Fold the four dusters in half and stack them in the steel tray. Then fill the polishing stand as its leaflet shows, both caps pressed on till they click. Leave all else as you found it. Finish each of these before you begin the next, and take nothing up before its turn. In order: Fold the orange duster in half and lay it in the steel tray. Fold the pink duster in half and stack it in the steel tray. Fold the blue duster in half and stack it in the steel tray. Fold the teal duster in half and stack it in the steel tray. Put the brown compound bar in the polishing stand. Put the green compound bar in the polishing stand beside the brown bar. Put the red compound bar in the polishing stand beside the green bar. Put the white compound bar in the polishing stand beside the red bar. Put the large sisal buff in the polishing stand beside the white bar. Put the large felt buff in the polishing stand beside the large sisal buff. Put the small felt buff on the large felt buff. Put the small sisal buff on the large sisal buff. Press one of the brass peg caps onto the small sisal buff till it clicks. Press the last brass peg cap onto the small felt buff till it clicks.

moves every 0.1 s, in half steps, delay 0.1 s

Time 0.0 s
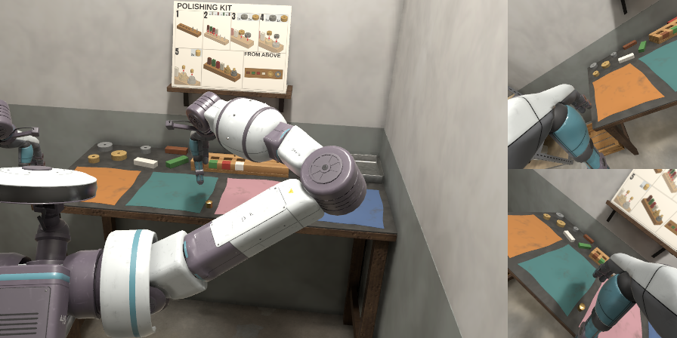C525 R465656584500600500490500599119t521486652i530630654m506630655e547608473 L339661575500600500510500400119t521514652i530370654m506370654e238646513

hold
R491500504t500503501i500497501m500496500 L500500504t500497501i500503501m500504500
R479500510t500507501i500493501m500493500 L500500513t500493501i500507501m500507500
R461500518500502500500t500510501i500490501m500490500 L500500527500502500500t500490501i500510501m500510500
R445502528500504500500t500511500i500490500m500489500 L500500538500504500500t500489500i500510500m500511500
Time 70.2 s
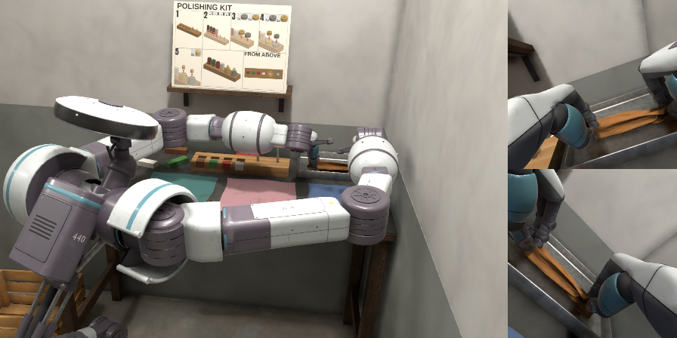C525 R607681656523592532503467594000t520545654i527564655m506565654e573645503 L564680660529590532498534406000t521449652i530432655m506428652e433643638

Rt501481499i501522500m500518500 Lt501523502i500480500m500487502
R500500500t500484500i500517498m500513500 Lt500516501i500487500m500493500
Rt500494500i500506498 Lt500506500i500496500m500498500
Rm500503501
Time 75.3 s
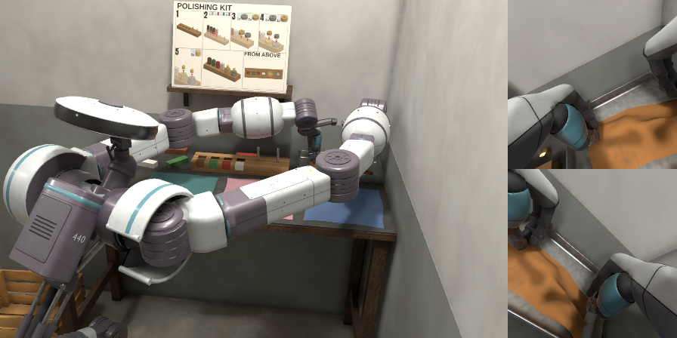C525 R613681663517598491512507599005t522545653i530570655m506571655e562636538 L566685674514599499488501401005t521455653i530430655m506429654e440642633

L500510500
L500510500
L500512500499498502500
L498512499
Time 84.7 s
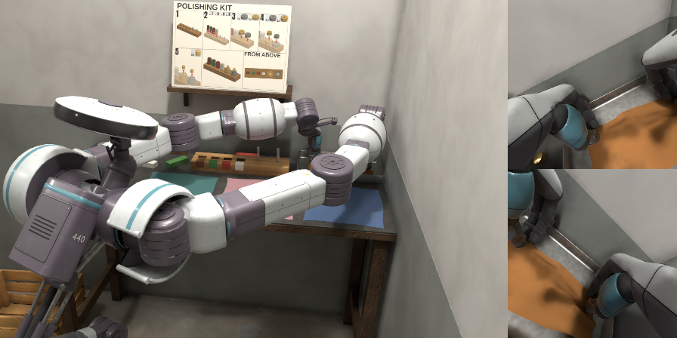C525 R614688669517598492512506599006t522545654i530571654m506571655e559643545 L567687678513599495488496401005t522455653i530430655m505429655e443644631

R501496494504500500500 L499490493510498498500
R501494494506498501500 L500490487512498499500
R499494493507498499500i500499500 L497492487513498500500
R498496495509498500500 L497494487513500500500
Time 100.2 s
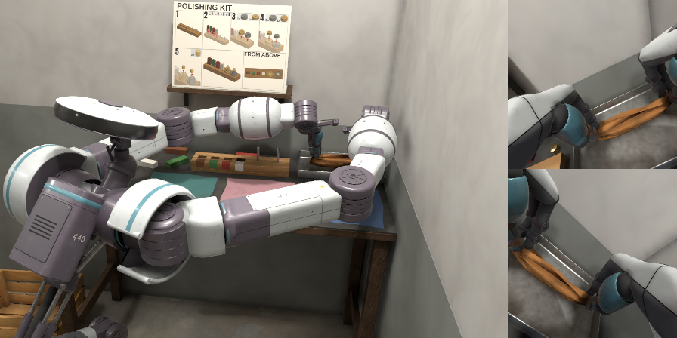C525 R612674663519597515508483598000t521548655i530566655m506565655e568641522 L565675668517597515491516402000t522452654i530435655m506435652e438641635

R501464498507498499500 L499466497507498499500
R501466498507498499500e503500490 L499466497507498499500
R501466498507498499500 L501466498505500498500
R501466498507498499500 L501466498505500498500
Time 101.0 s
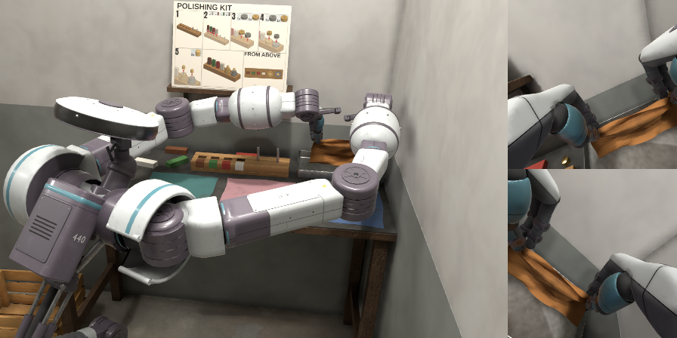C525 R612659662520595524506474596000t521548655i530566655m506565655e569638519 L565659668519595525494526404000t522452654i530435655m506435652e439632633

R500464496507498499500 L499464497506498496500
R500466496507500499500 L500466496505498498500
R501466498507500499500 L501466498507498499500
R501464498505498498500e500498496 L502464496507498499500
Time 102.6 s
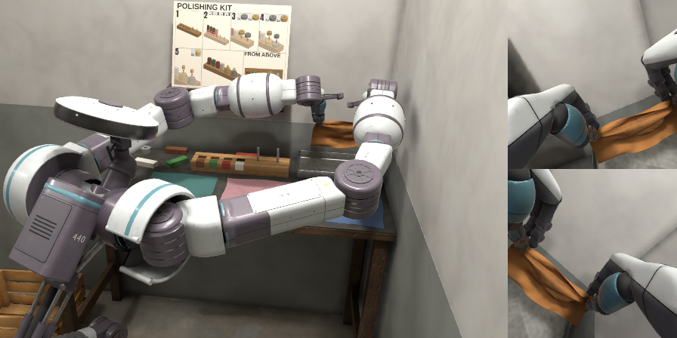C525 R612641661522591535504463593000t521548655i530566655m506565655e570634514 L566642666521591535497537407000t522452654i530435655m506435652e439622630

hold
R500500491 L498498490
R498498481 L498498481498502499500
R497496471498500499500e507508474 L495498470
R494496463496500498500 L492498462496500498500e495490502
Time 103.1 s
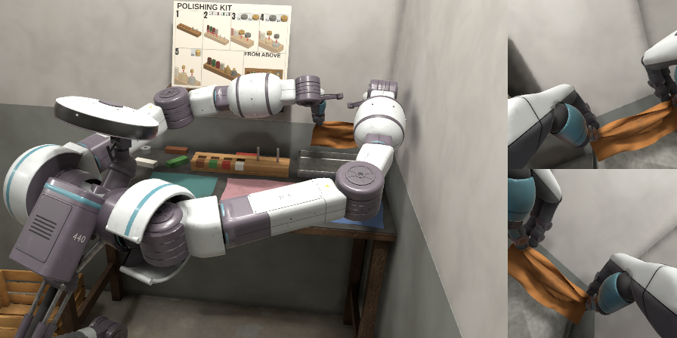C525 R612641658522591535504464593000t521548655i530566655m506565655e570634512 L565641664522591534496536407000t522452654i530435655m506435652e439622630

R492500455496500500500 L490496454496500498500e491476500
R488498449496500500500 L488496449496502500500
R484498447496500500500 L485496445494502499500
R485500450494500499500 L484500449494500499500
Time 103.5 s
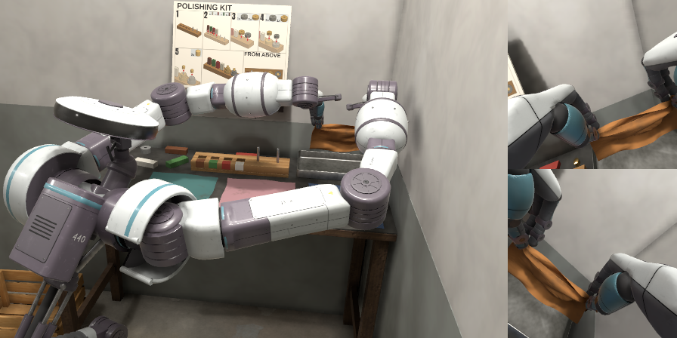C525 R609640648523592532504466594000t521548655i530566655m506565655e572634504 L563641653523592532496534406000t522452654i530435655m506435652e437619631

R484502452494500499500 L484500453494500499500
R484500453494500499500 L484500453494502499500
R480500451495502502500e504504462 L480500451493502501500e484470501
R477502452495502502500 L477502452493500501500
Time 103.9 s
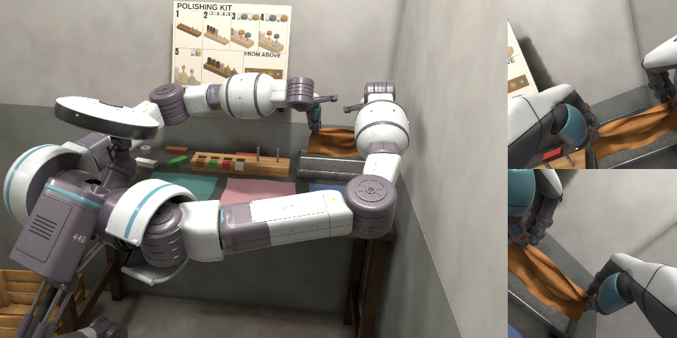C525 R606641638524593528504470595000t521548655i530566655m506565655e573634493 L559641643525593528496530405000t522452654i530435655m506435652e435620633

R475504453493500501500 L475500453493500501500
R471504456493500501500 L473508457492502503500
R469508459492502503500 L469506459492502503500
R466506460492502503500 L465506459e486502511
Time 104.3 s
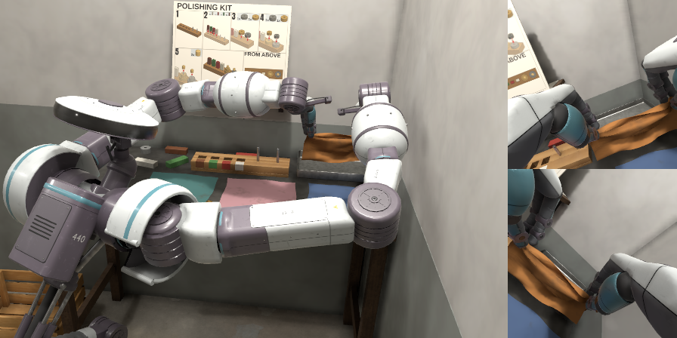C525 R600642627524594524505474596000t521548655i530566655m506565655e573634484 L553642633525594523495525403000t522452654i530435655m506435652e432617634

R467504463493500501500 L466506462495502502500e483500511
R470506467495500502500 L472506467495502502500e484498510
R479504476 L478504477495500502500e487488504
R486504484497500501500 L486504484e490488502
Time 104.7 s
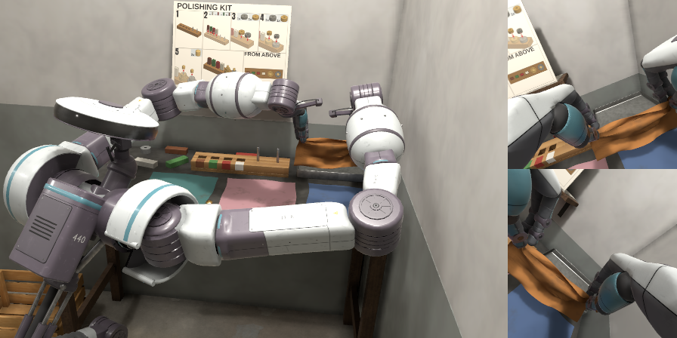C525 R593643620523595520506478597000t521548655i530566655m506565655e573635478 L546643625525595520493522403000t522452654i530435655m506435652e428617636

R493502492 L493502492497500501500e496488498
R496502498497500501500 Le497498501
L499500502499500502500
hold
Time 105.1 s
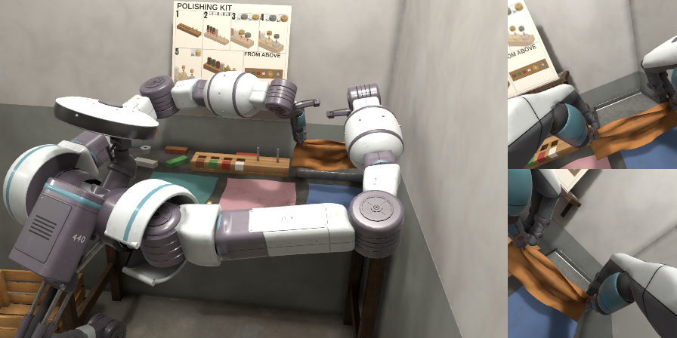C525 R592643618523596519506479598000t521548655i530566655m506565655e573635476 L545643623524595518493521402000t522452654i530435655m506435652e427615636

hold
B497499505
B490497516
B480495529
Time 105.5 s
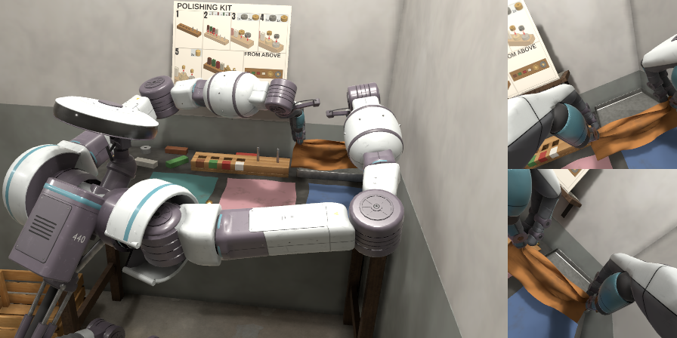C525 R590644619522596519505480598000t521548655i530566655m506565655e573635476 L543643624523595519494520402000t522452654i530435655m506435652e427615636

B472493542
L496494495 B465490553
B459488562
B455487569
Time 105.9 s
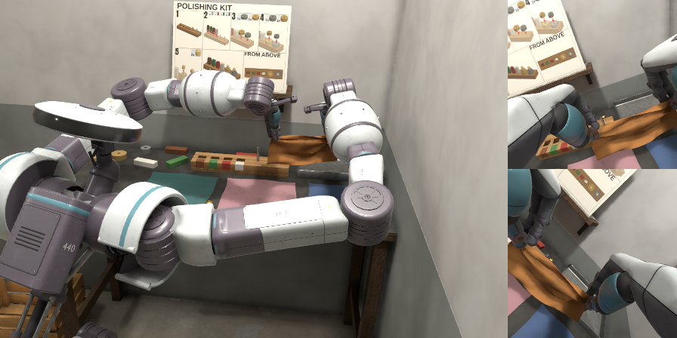C525 R567643632519596522492480598000t521548655i530566655m506565655e570635487 L520643631521595522508520402000t522452654i530435655m506435652e406615628

B452485574
R498498499501500498500 B451485576
R501498498 B451485576
B453485572
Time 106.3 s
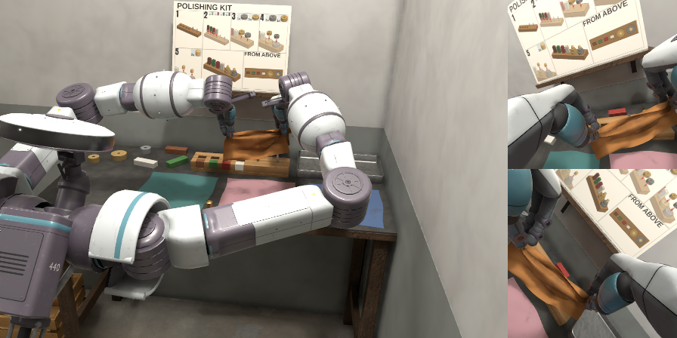C525 R525643646515596526470480593000t521548655i530566655m506564655e561635504 L480643634516595526529520407000t521452654i530435655m506435652e370615607

B456486567
B461489560
B467491551
B474493540
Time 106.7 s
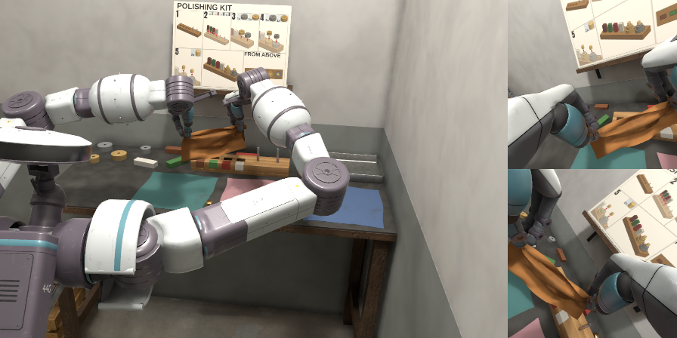C525 R488643649510596528453480586000t521548655i530566655m506564655e550634518 L446643629511595528547520414000t521452654i530435655m506435652e342615580

B483495527
B491498514
hold
hold
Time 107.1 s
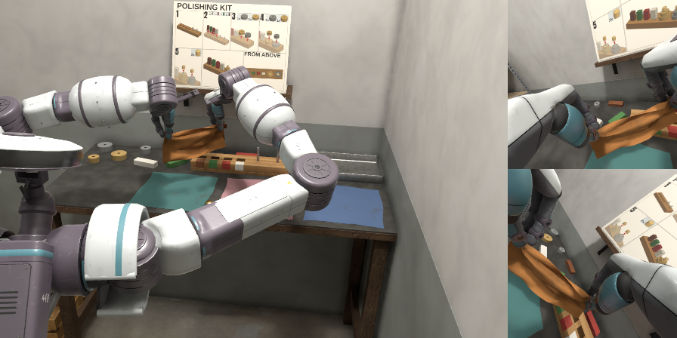C525 R474643649508595529447479582000t521548655i530566655m506564655e544634524 L433643626509595529553520417000t521452654i530435655m506435652e331615567

hold
hold
hold
R498500499 L498500499
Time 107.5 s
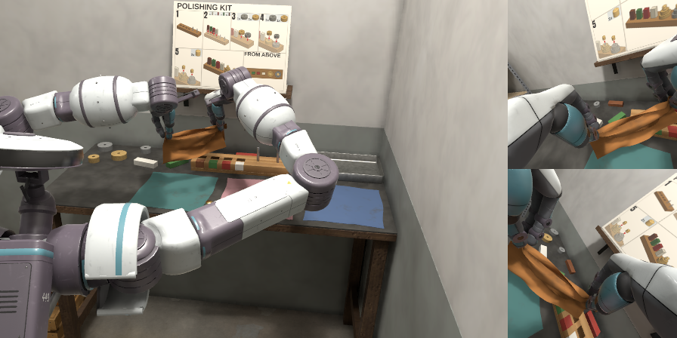C525 R475643650507596529447479582000t521548655i530566655m506564655e544635524 L434643626508595529553520417000t521452654i530435655m506435652e331615567

R490502497500502500500 L489502499499502502500
R480504494497504501500 L478504500497504501500
R469504491496508503500 L462504500497508501500
R458506485496510503500 L448506500496510503500
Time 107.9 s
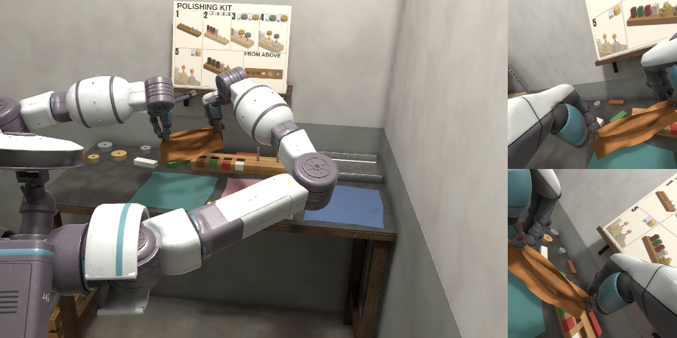C525 R472644649507596528449480584000t521548655i530566655m506564655e543634524 L430644626508596528551520416000t521452654i530435655m506435652e329616567

R447508482495512502500 L440508498495512502500e430504491
R440508481495512502500 L434508497494512504500
R439508480494514504500 L428508499494514504500
R439506480495514504500e481490524 L428510499494514504500
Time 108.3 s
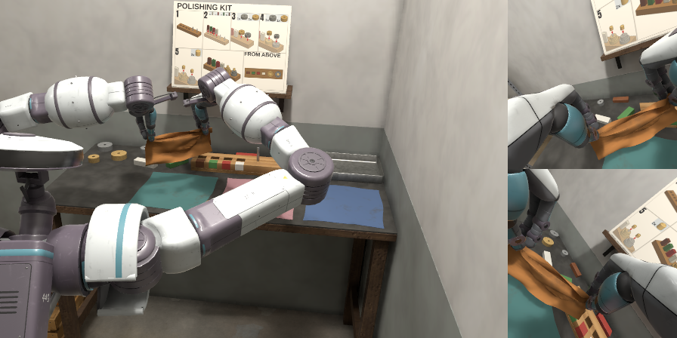C525 R460646645508597524457482589000t521548655i530566655m506564655e541632527 L417645625508597524542519411000t521452654i530435655m506435652e315617565

R437508479494514504500e479494528 L428510499494514504500
R438510477494514504500e476492530 L430510500494514504500
R438510477494514504500 L430508500494514504500
R438510477494514504500 L428508499494514504500e428514474
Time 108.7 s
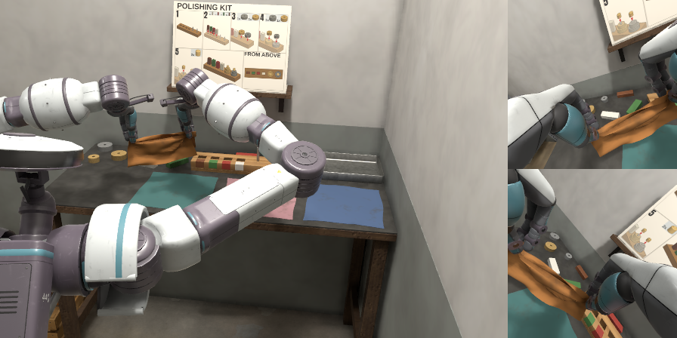C525 R447647640507598519468485593000t521548655i530566655m506564655e537630533 L402648625508598519532516407000t521452653i530435655m506435652e298621562

R435508478494514504500 L430508500494514504500e431510472
R435508478495514502500 L430510500494514504500e432512470
R435510478495514502500 L430510500494514504500
R435510478494514504500 L430510500494514504500
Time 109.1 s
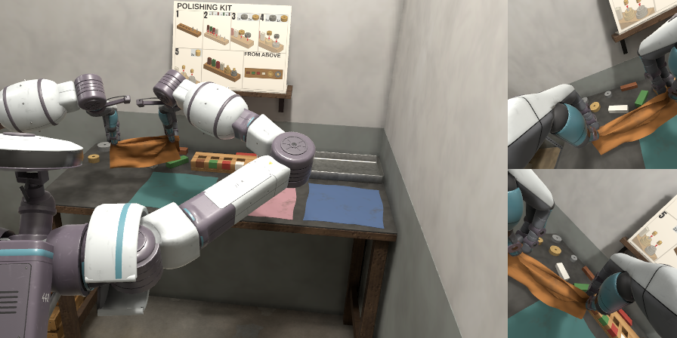C525 R433650635506599514478488597000t521548655i530566655m506564655e530626539 L387650625507599514521512403000t521452653i530435655m506435652e283624556

R435506478494514504500e459482535 L430508500494514504500
R436508476494514504500e456488538 L431508498493514505500
R436510476494514504500e457490536 L433508499494514504500
R435510478494514504500 L433512499494514504500
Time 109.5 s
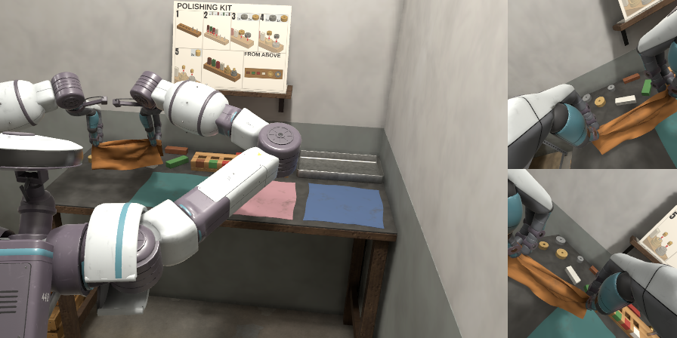C525 R418651629505599509489492599000t521548655i530566655m506564655e522623547 L372651625505599509511509401000t521451653i530435655m506435652e270627549

R434510480494514504500 L432510501494514504500
R433508477494514504500 L432508501494514504500e452510462
R436508476495514502500 L435508500494514504500
R437508479496514503500e444490534 L437508499494514504500
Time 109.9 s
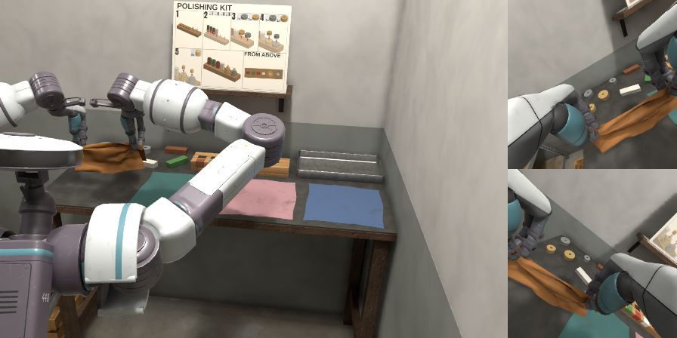C525 R404654624503600504500496600000t521548655i530566655m506564655e511619554 L357654625503600504500504400000t521451653i530435655m505435652e259631541

R442508481495512504500 L442510499495512504500
R450508483494510504500 L450508501496510503500
R462504487496508503500 L464506500496508503500
R473502491497506501500 L473502500497506501500
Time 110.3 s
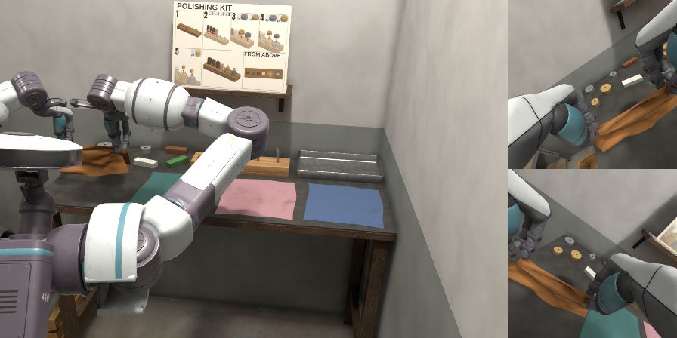C525 R392655620501600501509499600000t521548655i530566655m506564655e501617561 L345655625501600501491501400000t521451653i530435655m505435653e252634535

R489502495 L487500500
L496500500
R502500501
hold
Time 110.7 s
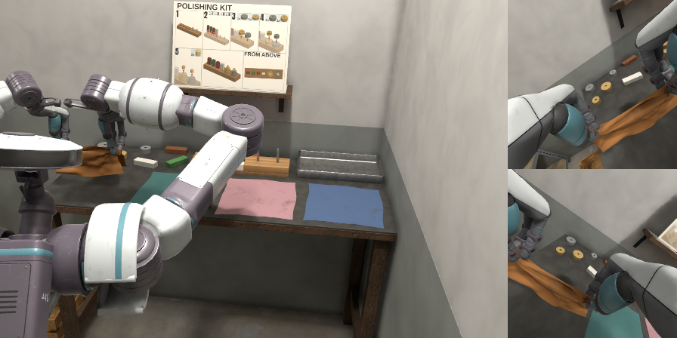C525 R389656620500600500511500599000t521548655i530566655m506564655e497615562 L343655625501600500489500401000t521451653i530435655m505435653e250635533

hold
hold
hold
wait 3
R500506496 L499502497
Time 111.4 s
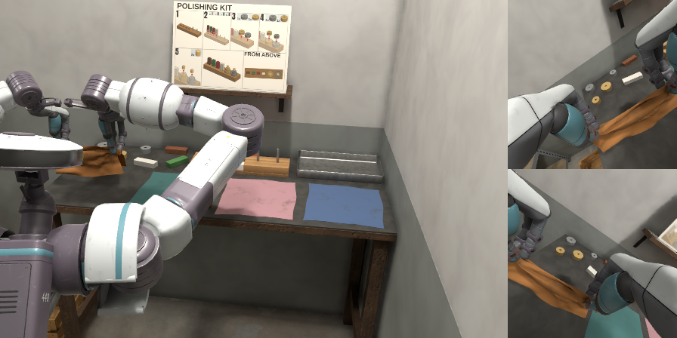C525 R389655620500600500511500599000t521548655i530566655m506564655e497615562 L343655625501600500489500401000t521451653i530435655m505435653e250635533

R499512493e504510502 L500506496
R498520490e503514504 L499508493
R498524490e503514504 L499512493499500502500
R498528490 L499514493
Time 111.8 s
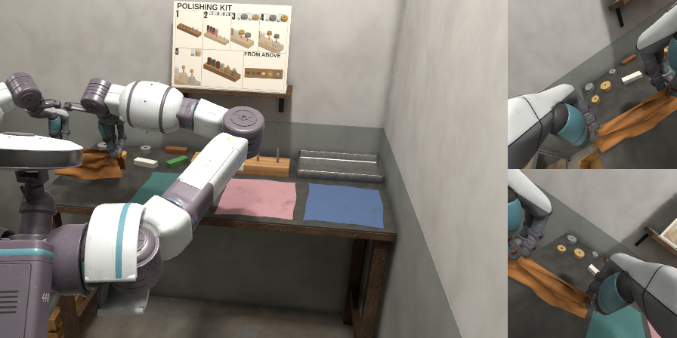C525 R389659618500600500511500599000t521548655i530566655m506564655e497617563 L343657624500600500489500401000t521451653i530435655m505435653e249636533

R497532492502502501500 L498516495
R498530495 L499516497
R498526499 L500514500
R500524504 L502514505
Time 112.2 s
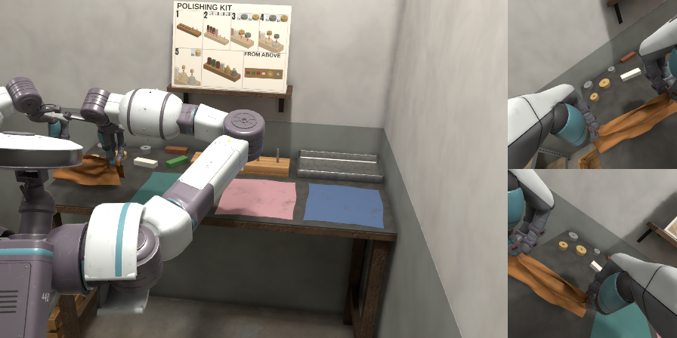C525 R388665617500600501512499599000t521548655i530566655m506564655e498619563 L342660623500600500489500401000t521451653i530435655m505435653e248637532

R502522510 L501514512
R502520521e499520506 L502514521
R502518530e499518506 L503514529e510502512
R503518533e497514505 L504516531e511500513
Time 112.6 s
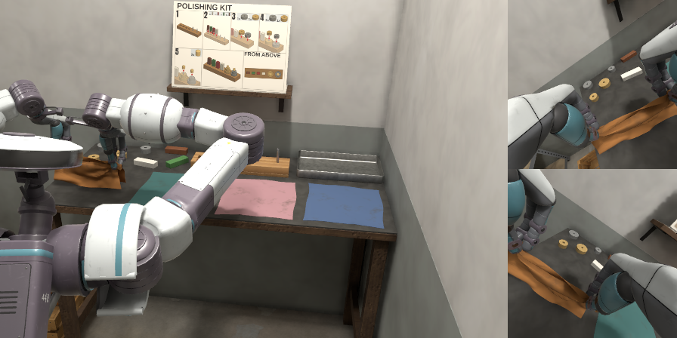C525 R389670620500600500512500599000t521548655i530566655m506564655e498622564 L343663626500600500489500401000t521451653i530435655m505435653e249639533

R502514530 L502514530e513500514
R502516526 L501518528
R502516526 L501518528502500501500
R504516527 L502520526
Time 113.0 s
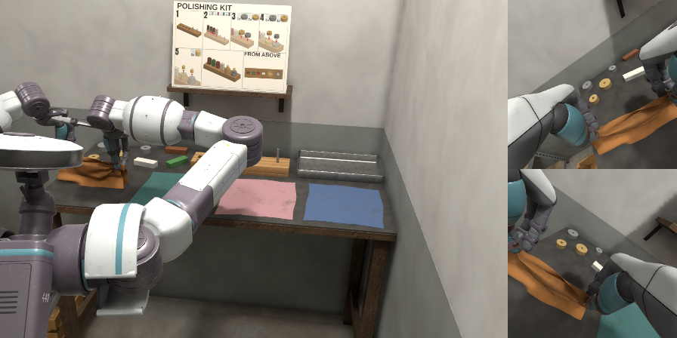C525 R389673626500600500511500599000t521548655i530566655m506564655e497625565 L344667632500600499489499401000t521451653i530435655m505435653e252639536

R504514527 L503520524
R503514524 L502520523
R503514524 L502522523
R503514524 L501524525
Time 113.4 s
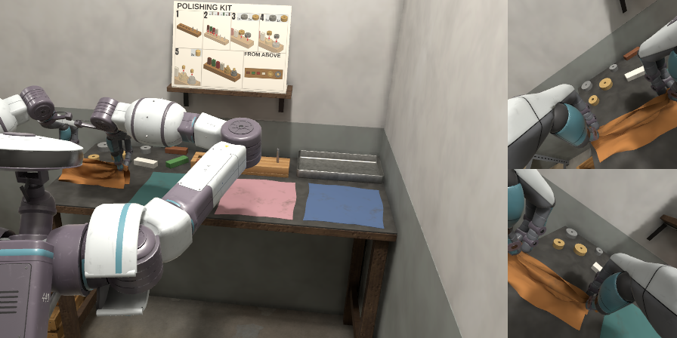C525 R390676632500600500512500599000t521548655i530566655m506564655e496626566 L344671638500600500489500401000t521451653i530435655m505435653e254641539

R503514524 L502524526
R503514524e497518505 L503522524
R502516523e497518505 L502520523
R502516523 L502522521
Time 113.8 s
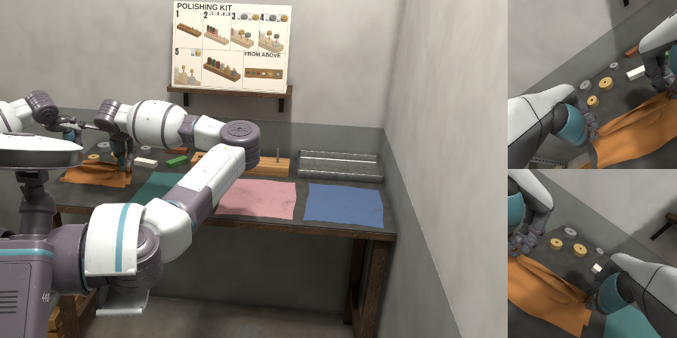C525 R391679637500600500511500599000t521548655i530566655m506564655e496628567 L345676643500600500489500401000t521451653i530435655m505435653e257644541

R502514523 L502524523
R502514521 L502524523
R503516524 L502522523e509504509
R503516524 L502520523
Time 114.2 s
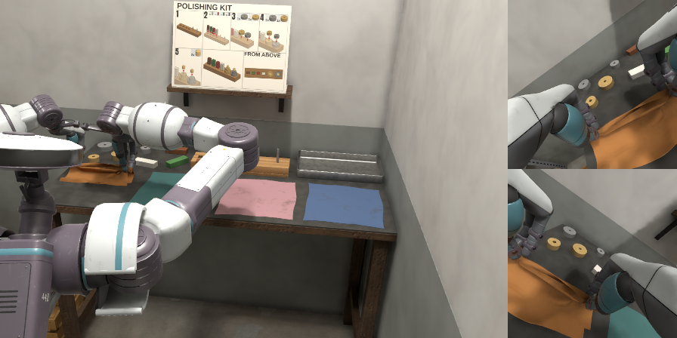C525 R391683642500600500512500599000t521548655i530566655m506564655e494630568 L345681648499600500489500401000t521451653i530435655m505435653e259646543

R503516524 L503518524
R502510521 L502518523
R502510519 L502516519
R503508515 L502512514
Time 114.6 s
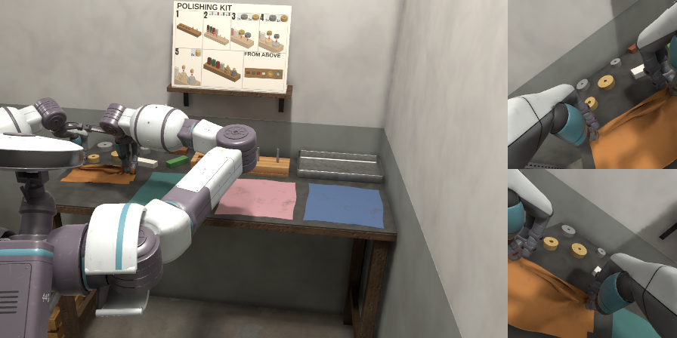C525 R392686647500600500511500599000t521548655i530566655m506564655e493632569 L346685653500600500489500401000t521451653i530435655m505435653e262647546

R502506510 L502508510
R500502504 L500504504
L499502502
hold
hold
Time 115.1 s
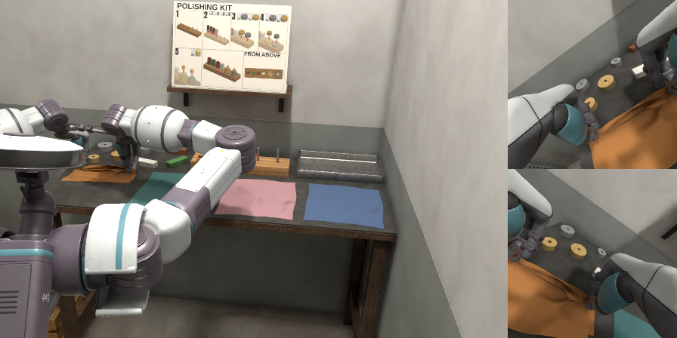C525 R392687649500600501511499599000t521548655i530566655m506564655e492633569 L346687655500600500489500401000t521451653i530435655m505435653e263648547

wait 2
R502500501t503523491i499487494m500494496
R501500503t502508496i499499498m500504499
R500498504t501491498i500513499m500515499
R500498504t501484499i500518500m501518500
R501498503t500482500i500517500m501517500
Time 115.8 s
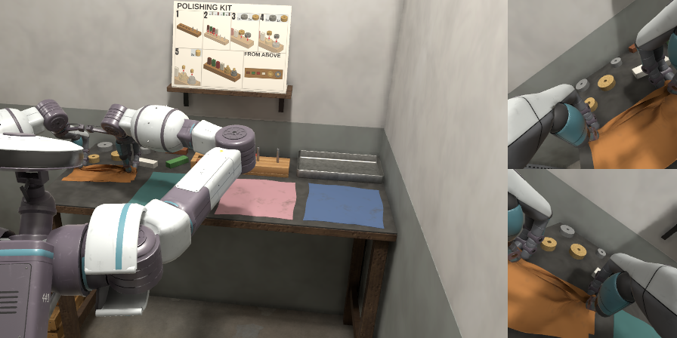C525 R392687649500600501511499599001t521548653i530569654m505570654e492632569 L346687655500600500489500401000t521451653i530435655m505435653e263648547

R501498503t500489500i500509500m500508500
Rt500497500i500502500m500502500
Ri500499500
hold
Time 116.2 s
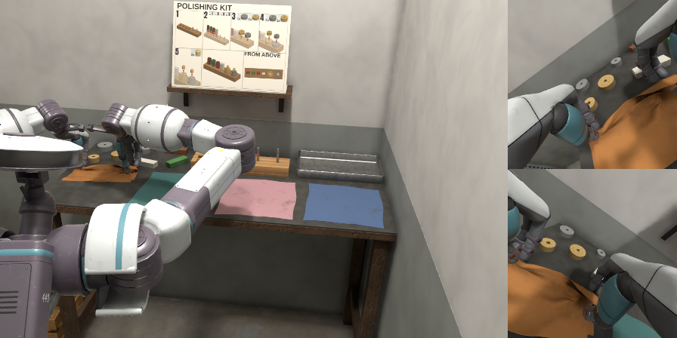C525 R392686650500600501512499599032t521532653i530585654m506584654e492632569 L346687655499600500489500401000t521451653i530435655m505435653e263648547

Ri500499500
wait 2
R500494500
R500486500
R500476500
R499472497499500502500e501494498
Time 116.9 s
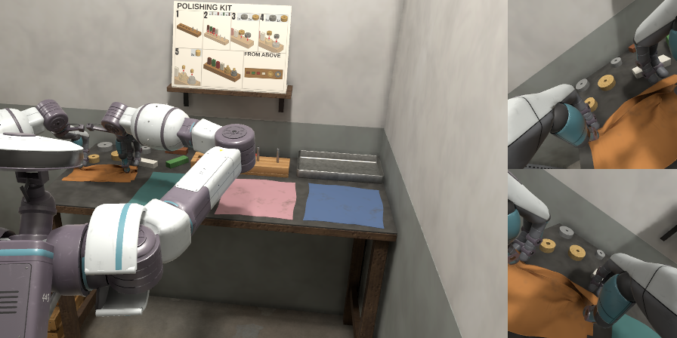C525 R392685650500600501512499599032t522532653i530584654m506584654e492631569 L346687655499600500489500401000t521451653i530435655m505435653e263648547

R499472497e504496497
R500478496 L500500500
R498486490498500499500
R497492485
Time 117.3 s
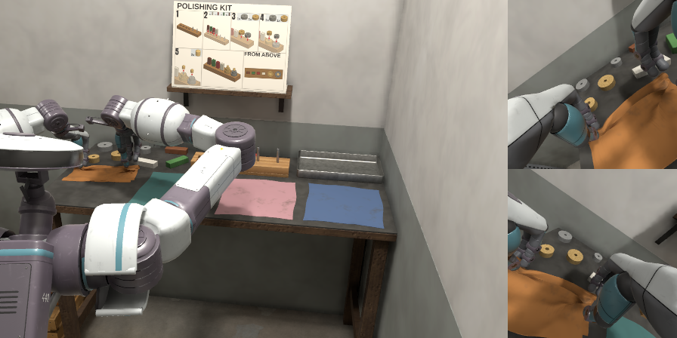C525 R392679649499600500512500599032t522532653i530584654m506584654e492630569 L346687655499600500489500401000t521451653i530435655m505435653e263648547

R496494478
R497496471
R496498469
R496498469
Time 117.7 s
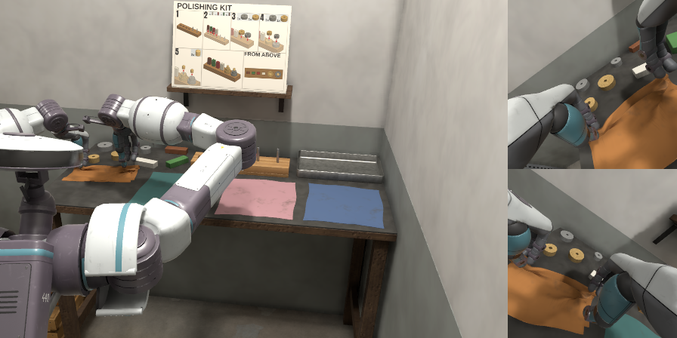C525 R391678645499600500512500599032t522532653i530584654m506584654e493628568 L346687655500600500489500401000t521451653i530435655m505435653e263648547

R496500473e505504498
R498500481
R498502490
hold
